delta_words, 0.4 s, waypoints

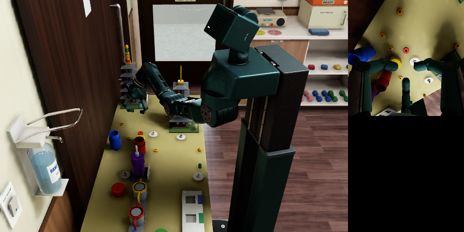R -196 937 1391, 0 100 0, 97 0 24, 38, tips 0 -27 137, 23 13 137, -23 13 137. Base. Camera 1808, -1 57 82, 100 1 0

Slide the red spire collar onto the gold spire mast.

R down 99t500500500i500500500m500500500
